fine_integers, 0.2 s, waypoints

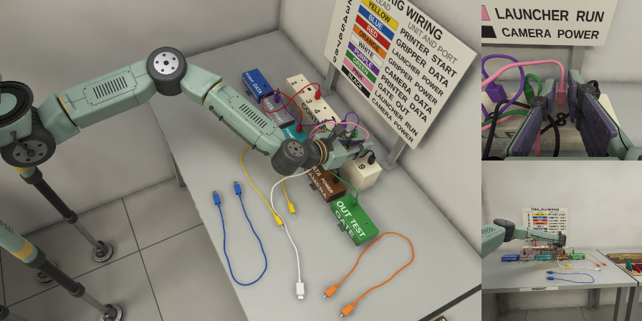R 1026 -199 117, 94 9 -32, 11 -99 2, 16. Base. Camera 523 -655 896, 19 54 -82, 94 -33 0
102570,-19928,11738,-25169,-1559,-18025,1648,0,0,0

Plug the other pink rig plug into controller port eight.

102475,-19895,11638,-25177,-1552,-18002,2392,-1,-4,-1
